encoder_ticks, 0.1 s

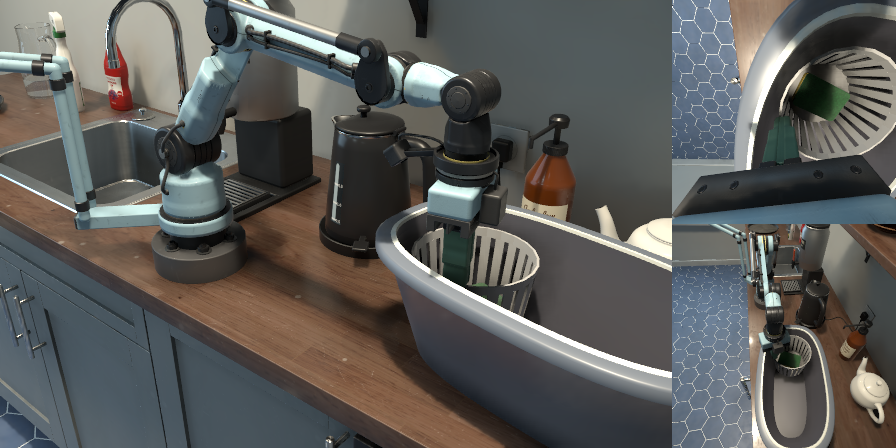R joints -44 36 98 0 90 -13, 358 342 165, 0 0 -100, -83 55 0, 0. Camera 1012 140 572, -89 8 -45, 10 100 -1
1550,2459,3158,2047,3072,1903,0

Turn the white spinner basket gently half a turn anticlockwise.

1538,2528,3120,2047,3072,1705,1
